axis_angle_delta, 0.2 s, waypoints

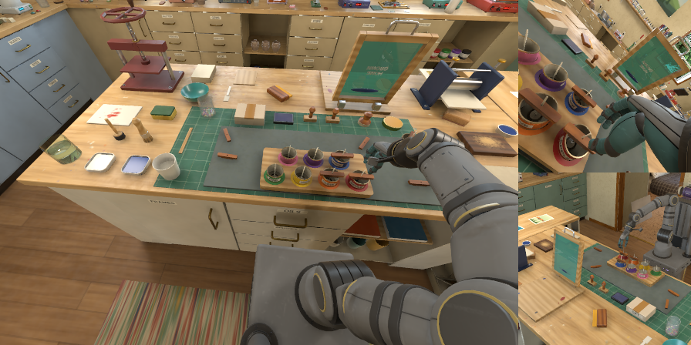R 391 -127 121, 0 0 -100, 100 -9 0, 27, tips 12 20 105, 20 59 106, 5 59 105. Base. Head 6 54. Camera 11 166 573, 58 6 -81, 10 -99 0

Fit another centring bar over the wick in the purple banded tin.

position: 0.5 -4.9 1.6; rotation: -0.06 0.35 0.94 1.4; gripper: 2.8; thumb: 0.0 -0.1 0.0; index: 0.0 0.1 0.0; middle: 0.0 0.1 0.0
base: 0.0 0.0 0.0
